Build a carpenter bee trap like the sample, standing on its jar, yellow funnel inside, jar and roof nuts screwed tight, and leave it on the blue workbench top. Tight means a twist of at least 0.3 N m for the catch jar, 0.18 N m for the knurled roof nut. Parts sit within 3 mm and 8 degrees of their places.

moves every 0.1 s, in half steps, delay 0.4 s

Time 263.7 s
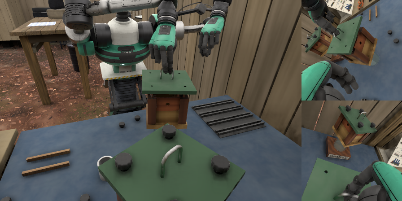C530 R517553395504600500475501403000t516542624i523549625m508549625r490543556l478542551e438516436 L561553444511599491563500577022t515472625i524435625m506434625r490460566l478461559e590542538

hold
R499498502501500498500
R499500502499500496500
R499504502
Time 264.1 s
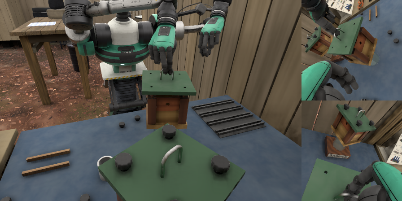C530 R517553395505600500473501404000t516542624i523549625m508549625r490543556l478542551e438516435 L562553444511599491563500577022t515472625i524435625m506434625r490460566l478461559e590542538

R499510502
R498510499
R498508499
R500508500
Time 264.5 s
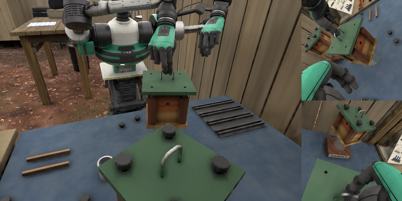C530 R517554395507600500473502404000t516542624i523549625m508549625r490543556l478542551e437516435 L562553444511599491563500577022t515472625i524435625m506434625r490460566l478461559e590542538

R499508502
hold
hold
hold
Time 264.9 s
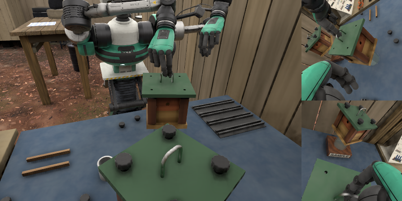C530 R517556395507600500473502404000t516542624i523549625m508549625r490543556l478542551e436517434 L562553444511599491563500577022t515472625i524435625m506434625r490460566l478461559e590542538

R500504500
R500510500
R500514500
R500512500
R499508502
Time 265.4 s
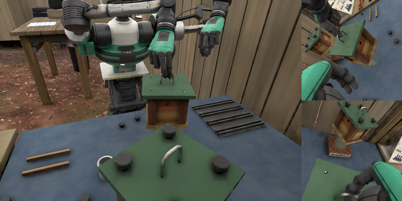C530 R517557395507600500473502404000t516542624i523549625m508549625r490543556l478542551e436518434 L561553444511599491563500577022t515472625i524435625m506434625r490460566l478461559e590542538

hold
hold
hold
Rt501509497i499495498m498496498 Lt500505500i500494500m500495500
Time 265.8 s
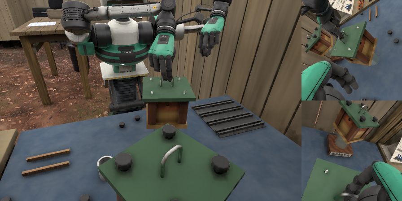C530 R517560395507600499473501404000t516542624i523549625m508549625r490543556l478542551e436519433 L561553444511599491563500577022t515472625i524435625m506434625r490460566l478461559e590542538

Rt500499500i500499500m500499500 Lt500511500i500489500m500489500
Ri500501500m500501500
Rt500499500i500501500m501502500
Rt500499500i500502500m500503500
Rt500496500i500508501m500506500r500499502l500499501
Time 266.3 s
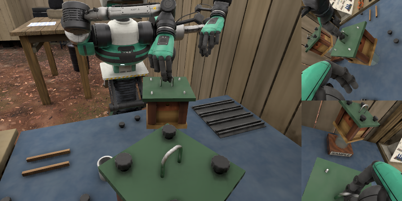C530 R517560395507600500473502404000t516542624i523550625m507549625r490543556l478542551e436519433 L561553444511599491563500577028t515474625i524432625m506432625r490460566l478461559e590542538

Rt499489500i500510500m500512500r500497503l501498503
R500494500t499484500i500514500m500516500r500499503l501497504 L496502499
R500472500i500513499m499513500r500499506l501499505e501484509 L485520489500496500500
R500446500t500494500i500508499e504476514 L467538478502494501500
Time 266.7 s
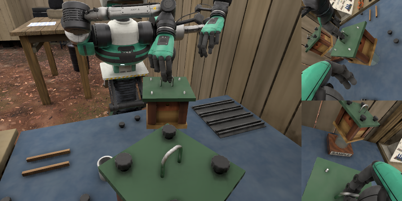C530 R517560395507600500473502404000t516540624i524552626m508551625r490543556l478542551e436519433 L561553444511599491563500577044t515482625i524424625m506424625r490460566l478461559e590542538

R498424499r500499504l500499503e508470520 L446554471501490503500
R494416500500496500500i500501500r500500502l500500502e504470518 L431562468499490502500
R468430502499486502500m499500500r500500502l500500502e467472504 L416560474500492500500
R440452503499476502500e424478487 L405550483500494500500
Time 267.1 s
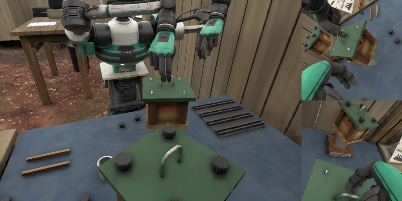C530 R518556395507600500473501404028t515525624i524567625m507568625r490541562l479539556e436518434 L559556442511599492562500579044t515483625i524424625m506424625r490460566l478461559e590542538

R417476503499460504500e390492476 L395542492e500490458
R406488504497448508500e373506476 L392534500499498502500
R399496506497444508500e366516484 L393528504
R396498507497444508500e367526493 L394528507500498500500
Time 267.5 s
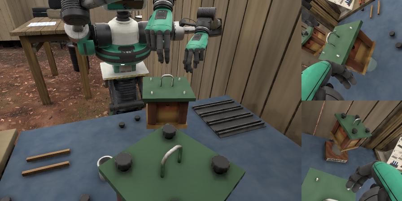C530 R513541395506600500479501402030t515524624i524569625m506569625r490540565l479539559e435512437 L544568437511599493557499582044t515483625i524424625m506424625r490460566l478461559e591542532

R394498507497446508500e372534503 L394528507500498500500
R393500504499446508500e379538514 L392526506499498502500
R393504504499444508500e387544523 L392528506499498502500
R394508507499444508500 L394528507500496500500
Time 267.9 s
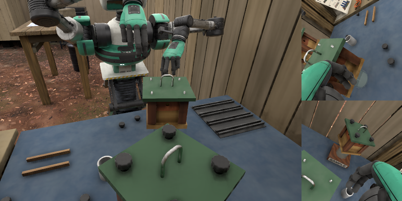C530 R493539397502600499517499401030t515524624i524569625m506569625r490540566l479539559e409512433 L521576437510599493555500583044t515483625i524424625m506424625r490460566l478461559e590540521

R396514507497446508500 L394528507
R397520505496446505500 L394528507499498502500
R397528505496448505500 L394528507499498502500
R399534506494450504500 L394528507e416496411
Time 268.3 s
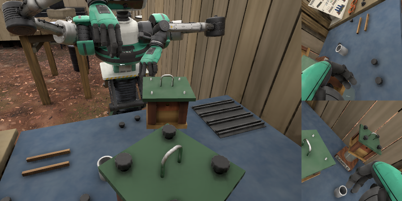C530 R470539398497600497555499416030t515524624i524569625m506569625r490540566l479539559e382520436 L499582438511599494554500584044t515483625i524424625m506424625r490460566l478461559e585537503

R403536505495452503500 L395530505500498500500e407494418
R411536506497454503500 L403532499499494502500e405502430
R429530505497462503500 L441536488501478504500
R451522502497472503500 L489540477500460506500
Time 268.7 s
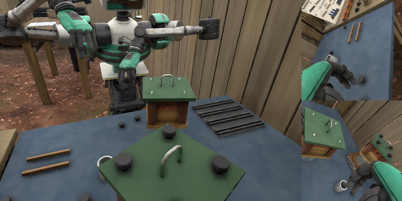C530 R448545399495600492583500444030t515524624i524569625m506569625r490540566l479539559e362532445 L476588440511599494552500585044t515483625i524424625m506424625r490460566l478461559e571536482

R477510501 L537538466501448509500
L570534462501442511500
R500500500 L590532459501440509500e540520520
R500500500500500500500 L594532458499440508500e538516524
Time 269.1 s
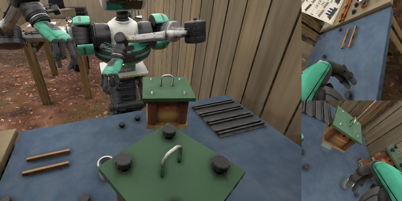C530 R430552401497599487596499471030t515524624i524569625m506569625r490540566l479539559e351540458 L459595439510599496542500591044t515483625i524424625m506424625r490460566l478461559e552536467

L593532457500442506500
L582532464500450506500
L554538476501468504500
L525540489500484500500
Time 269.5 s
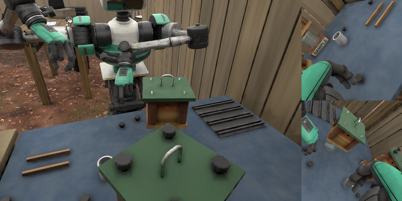C530 R429553401496599486597500475030t515524624i524569625m506569625r490540566l479539559e349542459 L474603430504600499500501600044t515483625i524424625m506424625r490460566l478461559e555541468

L508526496
R499498502 L500508500500500500500
hold
hold
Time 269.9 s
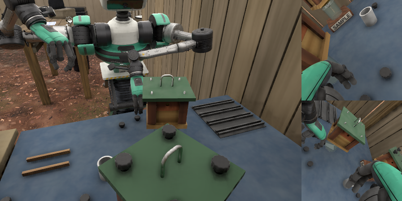C530 R429553401497599486597500475030t515524624i524569625m506569625r490540566l479539559e349541460 L488610424499600500470500595044t515483625i524424625m506424625r490460566l478461559e562546472

hold
hold
R498500499
hold
